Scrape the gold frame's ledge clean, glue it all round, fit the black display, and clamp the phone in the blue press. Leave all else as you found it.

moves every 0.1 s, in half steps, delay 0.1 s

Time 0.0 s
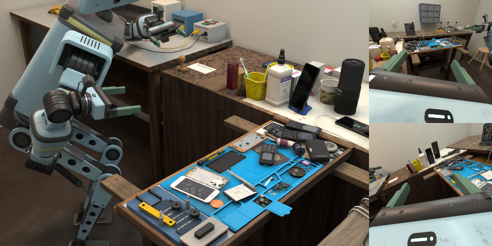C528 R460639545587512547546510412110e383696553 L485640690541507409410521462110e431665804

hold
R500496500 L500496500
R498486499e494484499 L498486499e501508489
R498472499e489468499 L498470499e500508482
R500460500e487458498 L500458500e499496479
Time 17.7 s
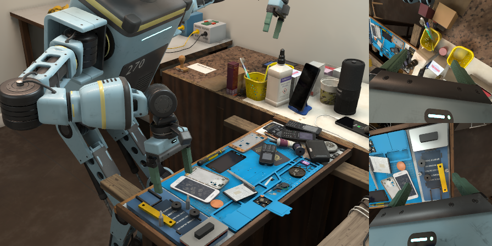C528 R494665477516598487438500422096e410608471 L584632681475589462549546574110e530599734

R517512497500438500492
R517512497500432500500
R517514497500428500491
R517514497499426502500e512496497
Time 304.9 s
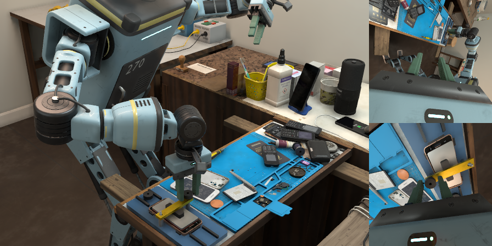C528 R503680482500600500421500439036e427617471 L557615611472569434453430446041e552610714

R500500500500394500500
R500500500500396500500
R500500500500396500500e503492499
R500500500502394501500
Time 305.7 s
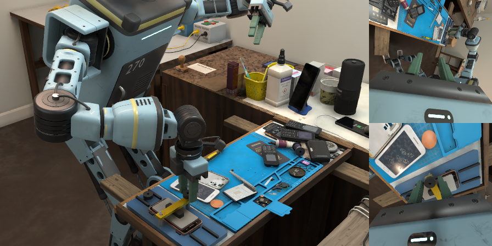C528 R503680482500600500561500421036e427615471 L557615611472569434453430446041e552610714

R500500500500396500500
R500500500500396500500
R500500500502394501500
R500500500502394501500
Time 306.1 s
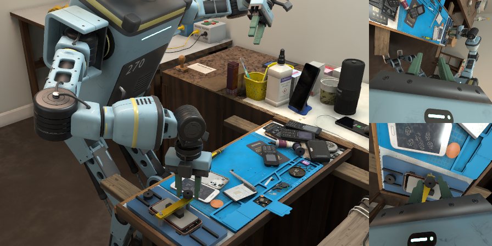C528 R503680482500600500599500486036e427614471 L557615611472569434453430446041e552610714

R500500500501394498500e500492500
R500500500501394498500
R500500500500394500500
R500502500502396501500
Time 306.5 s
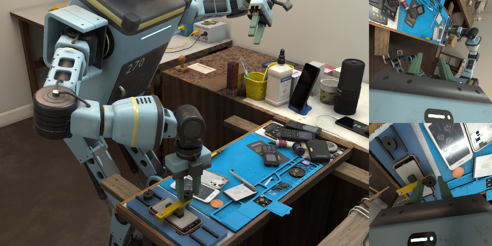C528 R503680482500600500580500560036e427613471 L557615611472569434453430446041e552609714

R500500500502396501500
R500500500500394500500e501492498
R500500500501408498487
R500498500500482500500
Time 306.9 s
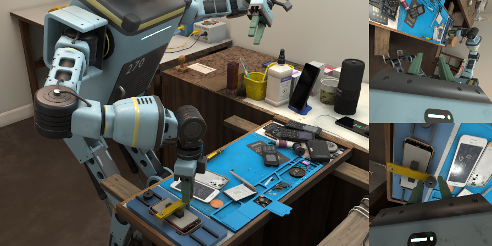C528 R503681482500600500515500599035e428612471 L557615611472569434453430446041e552610714

R498500499499560502500
R499498497499598502500
R499498497498606499500
R498498499497606501495e500498500
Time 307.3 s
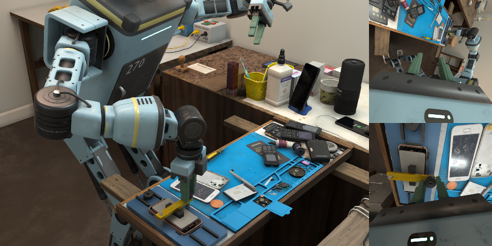C528 R503681482500600501553500585026e428613471 L557615611472569434453430446041e552610714

R498498499499606502500
R500498500499606502500
R500498500499606502500
R500498500499606502500
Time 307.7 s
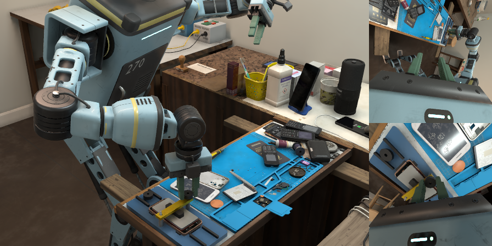C528 R503681482500600500597500523026e427613471 L557615611472569434453430446041e552610714

R500498500499606502500
R500498500499606502500e504498500
R500498500499606502500
R501498498499606502500
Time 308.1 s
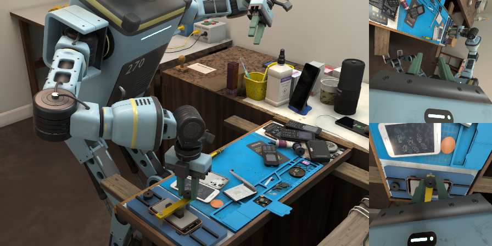C528 R502681482500600500585500447026e427614471 L557615611472569434453430446041e552610714

R501498498499606502500
R503498499499606502500
R503498499499606502500e500500500
R503498499500606500500
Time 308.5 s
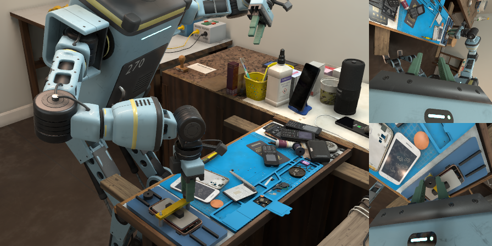C528 R502681482500600500523500403026e427616471 L557615611472569434453430446041e552610714

R503498499498606499500
R503498499497606501500
R502498496497606501500
R502498496497606501500e500498500
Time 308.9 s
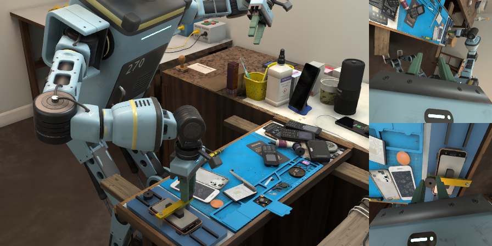C528 R502681482500600500448500415026e427616471 L557615611472569434453430446041e552610714

R502498496497606501500
R502498496497606501500
R502498496497606501500
R502498496497606501500
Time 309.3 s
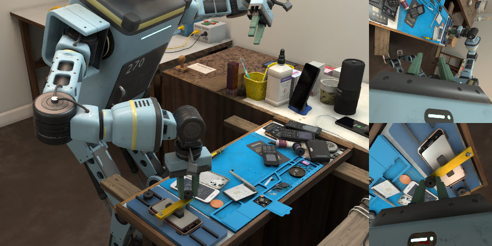C528 R502681482500600501403500476026e427617472 L557615611472569434453430446041e552609714

R502498496499606502500e503500499
R502498496499606502500
R502498496499604502500
R500498496499606502500
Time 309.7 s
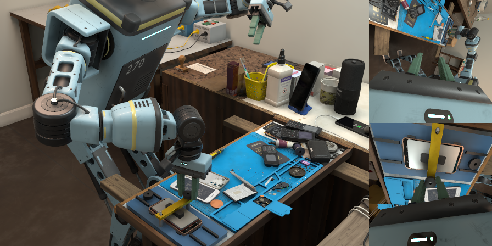C528 R503681482501600501414500552026e426618472 L557615611472569434453430446041e552610714

R499498497499600502500
R499498497499562502500
R499498497499524502500
hold
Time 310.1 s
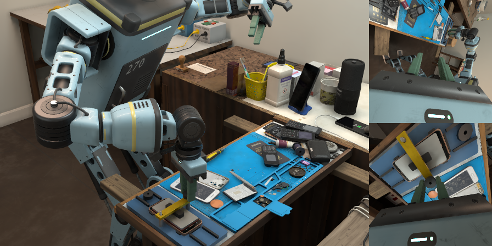C528 R503681482501600500456500590026e426619472 L557615611472569434453430446041e552610714

hold
R499498497499456502510e505488498
R499498497499412502500
R500498500500394500500
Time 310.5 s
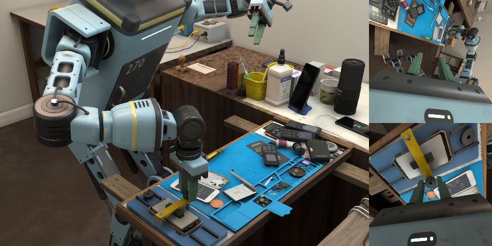C528 R503680482500600500439500579036e426618472 L557615611472569434453430446041e552610714

R499500502500394500500
R500500500500394500500
R500500500500394500500
R500500500502394501500
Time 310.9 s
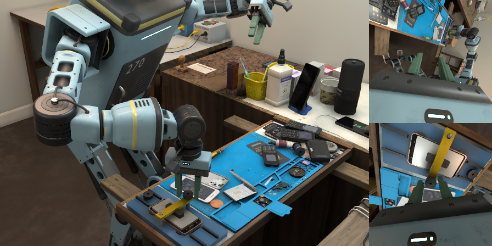C528 R503680482500600500401500512036e427618472 L557615611472569434453430446041e552610714

R500500500502394501500e501490498
R500502500501396498500
R500500500501394498500
R500500500500394500500
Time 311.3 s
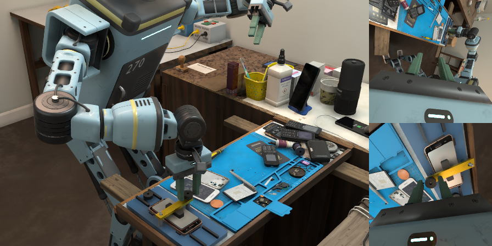C528 R503680482500600500421500439036e427616471 L557615611472569434453430446041e552610714

R500500500500394500500
R500500500500396500500
R500500500501394498500e501490498
R500500500501394498500
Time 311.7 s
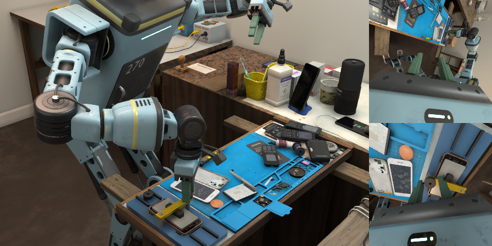C528 R503680482500600500487500401036e427616471 L557615611472569434453430446041e552610714

R500500500500396500500
R500500500500394500500
R500500500502394501500
R500500500502396501500
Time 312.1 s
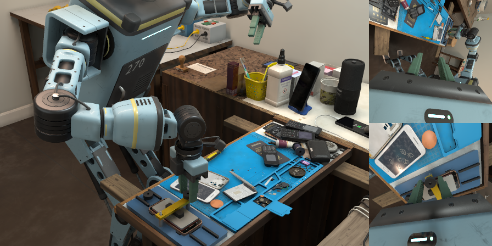C528 R503680482500600500561500421036e427615471 L557615611472569434453430446041e552610714

R500500500501394498500e503490499
R500500500501394498500
R500498500500394500500
R500500500500394500500
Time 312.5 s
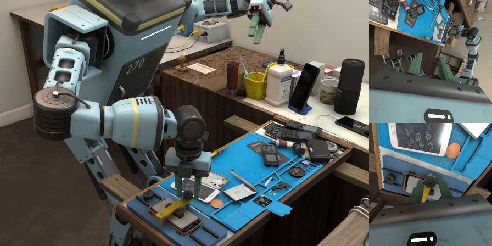C528 R503680482500600500599500486036e427614471 L557615611472569434453430446041e552610714

R501500498500394500500
R498500499502394501500
R500500500502394501500e501492498
R500500500501396498500
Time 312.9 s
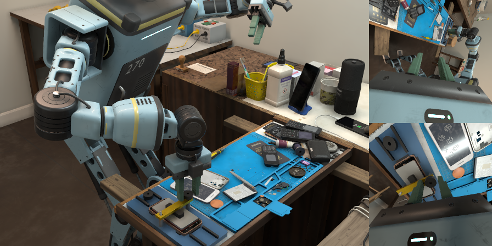C528 R502680482500600500580500560036e427614471 L557615611472569434453430446041e552610714

R500500500501394498500
R500498500500394500500
R500500500500410500464
R500500500500482500500
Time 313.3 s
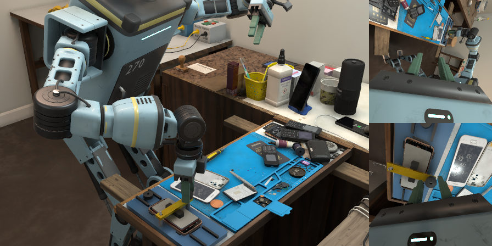C528 R503680482500600500515500599036e427613471 L557615611472569434453430446041e552610714

R500500500500560500500e500496500
R499500497499598502500
R499500497499606502500
R498500499499606502500
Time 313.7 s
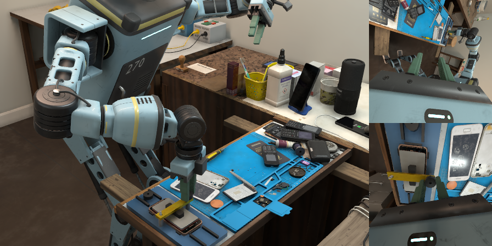C528 R503680482500600500553500585026e427612471 L557615611472569434453430446041e552610714

R500500500499606502500
R500500500499606502500e500502500
R500500500499606502500
R500500500499606502500
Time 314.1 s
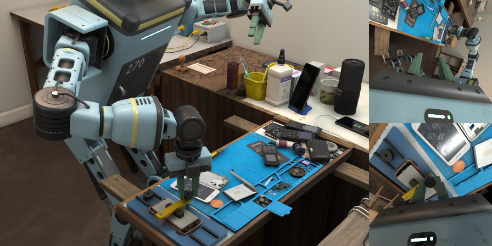C528 R503680482501600500597499522026e427614471 L557615611472569434453430446041e552610714

R500500500499606502500
R500500500498606504500e504498500
R500500500499606502500
R501500498499606502500
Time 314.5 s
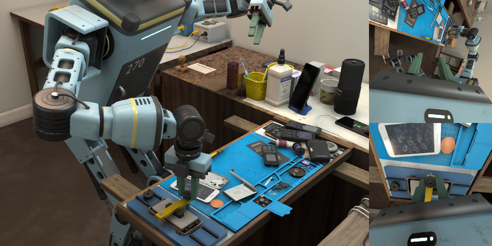C528 R502680482500600500585499447026e427614471 L557615611472569434453430446041e552610714

R501500498501606503500
R501500498500606500500
R503500499500606500500
R503500499500606500500e504498500
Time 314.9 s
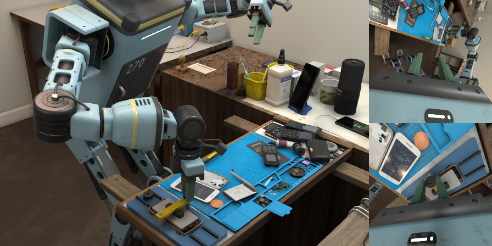C528 R502680482500600500523500403026e427615471 L557615611472569434453430446041e552610714

R503500499500606500500
R501500498500606500500
R501500498499606502500
R501500498499606502500
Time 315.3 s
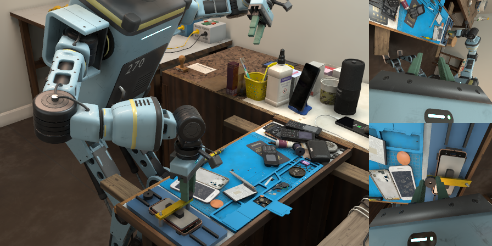C528 R502680482500600500448500415026e427616471 L557615611472569434453430446041e552610714

R502500496497606501500
R502500496497608501500e500500500
R502500496499610502500
R501498498499610502500
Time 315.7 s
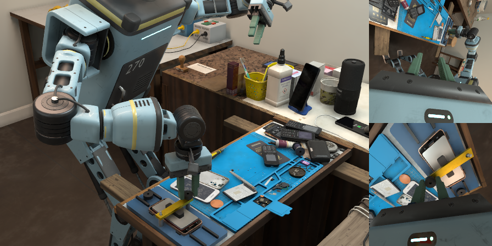C528 R503680482500600500403500474027e427617471 L557615611472569434453430446041e552610714

R500498500499610502500
R502500501498608499500
R502500501498610499500e500500500
R502500501500610500500
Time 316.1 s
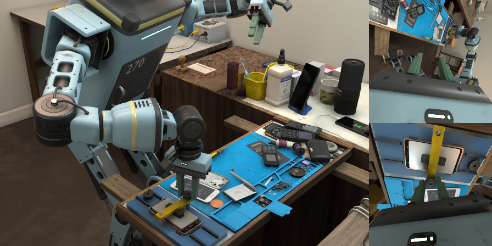C528 R502680482500600500413500550027e426618472 L557615611472569434453430446041e552610714

R503500499500602500500
R501500498500566500500
R501500498500528500500
hold
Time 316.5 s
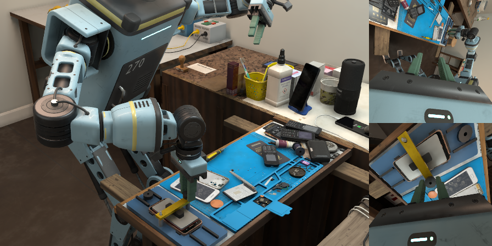C528 R502680482500600500455500589026e426619472 L557615611472569434453430446041e552610714

hold
R501500498500500500512
hold
hold
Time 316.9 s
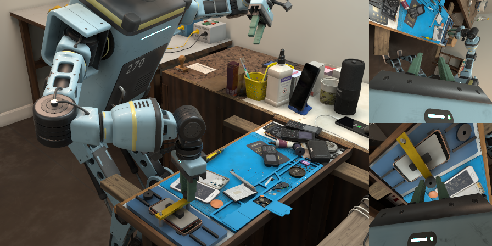C528 R502680482500600500456500590035e426619472 L557615611472569434453430446041e552610714

hold
R499498502
R499486502500498500500
R497474501500492500500
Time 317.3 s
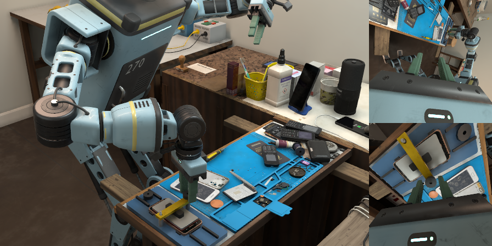C528 R502680482500600500456500590038e426619472 L557615611472569434453430446041e552610714

R495476502500480500500
R492486503500470500500
R489494504500464500500
R489498504500462500500
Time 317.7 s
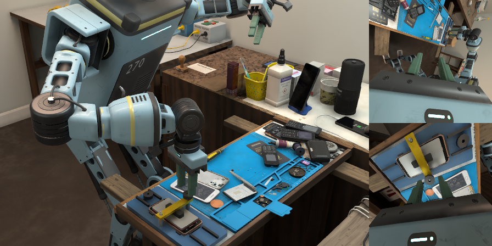C528 R501676483500600500442500581038e425617471 L557615611472569434453430446041e552610714

R488500505500458500500
R486502506500452500500
R483500507500440500500e487490498
R479500507502428501500e483488498
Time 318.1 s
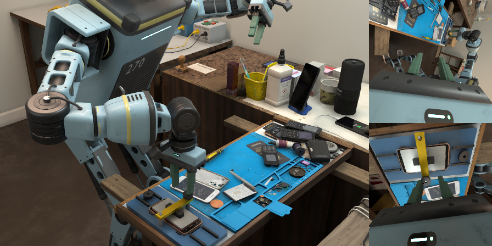C528 R498676484500600500418500557038e423617471 L557615611472569434453430446041e552610714

R476500508502416501500e479490498
R475500510501406498500e476492499
R472498511501400498500e473492500
R470500512500394500500e475492501
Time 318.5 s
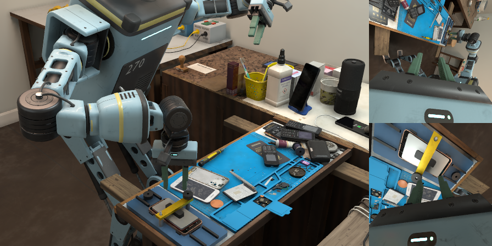C528 R493676486500600500400500496038e419614471 L557615611472569434453430446041e552610714

R470502512500392500500e475492501
R470500512500392500500e472492502
R470500512503392499500e474492503
R470502512503392499500e474490503
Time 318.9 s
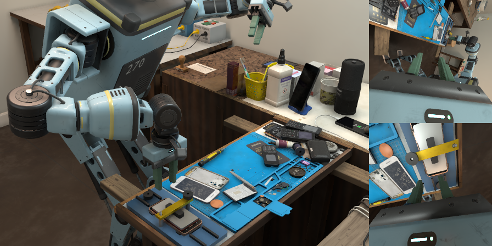C528 R487675488500600499433500426038e413613471 L557615611472569434453430446041e552610714

R470502512500392500500
R472500511500394500500
R472502511502400501500
R475504510503410499500
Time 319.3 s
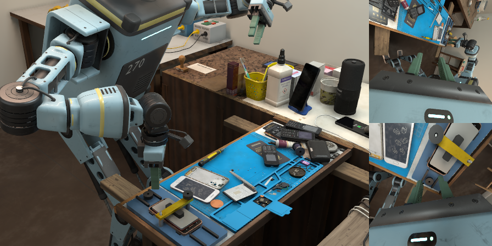C528 R481676491500600500505500400038e407611472 L557615611472569434453430446041e552610714

R478504509501422498500
R480506508500432500500
R486508506500444500500
R489514504500458500500
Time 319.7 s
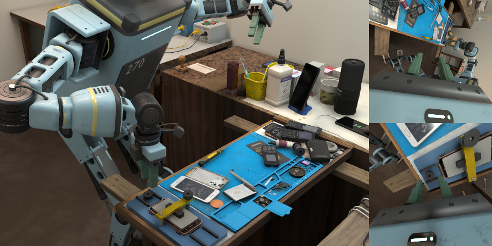C528 R476677493500600500557500418038e403610473 L557615611472569434453430446041e552610714

R492522503500474500500
R496526503500488500500
R500518500
hold
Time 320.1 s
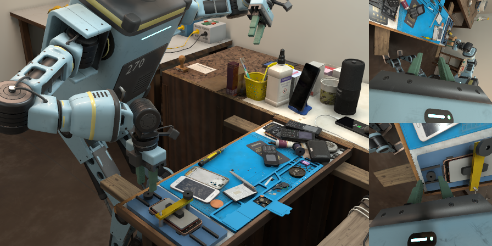C528 R475682493500600500570500429038e402611473 L557615611472569434453430446041e552610714

hold
hold
R501518498
R502534496
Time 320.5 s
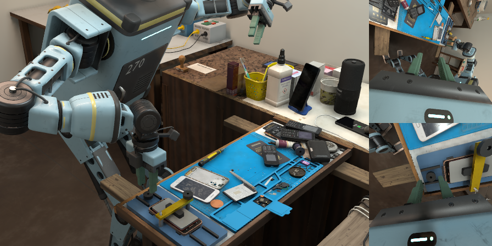C528 R475682493500600500570500429038e402611473 L557615611472569434453430446041e552610714

R499538497
R500532500
R500520500e505498498
hold
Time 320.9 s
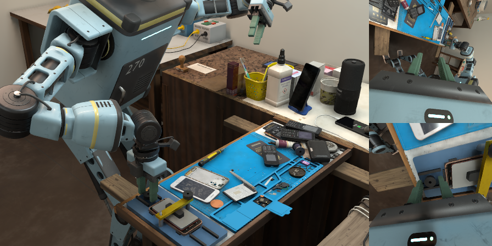C528 R475690493500600500570500429038e403614473 L557615611472569434453430446041e552610714

hold
R500500500502500501497
R500500500
R500500500500500500497
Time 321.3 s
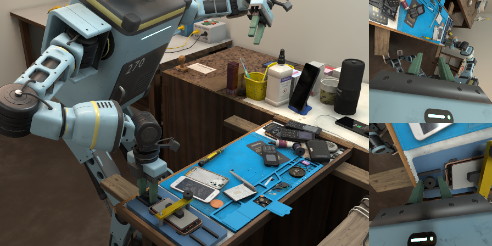C528 R475690493500600500570500429035e404613473 L557615611472569434453430446041e552610714

hold
R500500500500500500497
hold
R500500500500500500497
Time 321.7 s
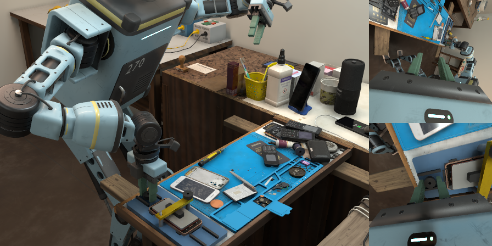C528 R475690493500600500570500429029e404613473 L557615611472569434453430446041e552610714

hold
R499500502500500500497
hold
hold
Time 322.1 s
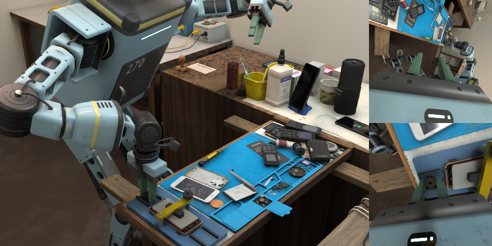C528 R475690493500600500570500429026e404613473 L557615611472569434453430446041e552610714

hold
R500484500500496500500
R501466498500490500500
R503448495500484500500
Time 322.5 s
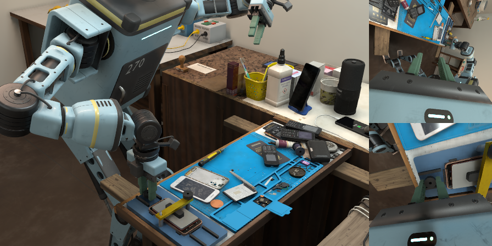C528 R475688493500600500572500430026e404613473 L557615611472569434453430446041e552610714

R504440487500478500500
R508456475500472500500
R513478464500466500500
R519494452500460500500
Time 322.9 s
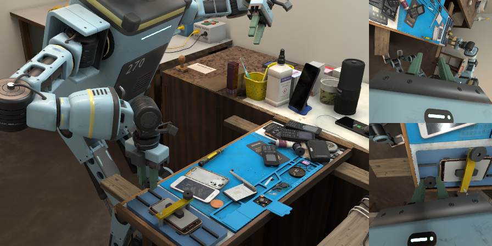C528 R476678490500600500581500441026e402609473 L557615611472569434453430446041e552610714

R523498444500454500500
R525500436500448500500
R525502430501444498500
R525502430501442498500
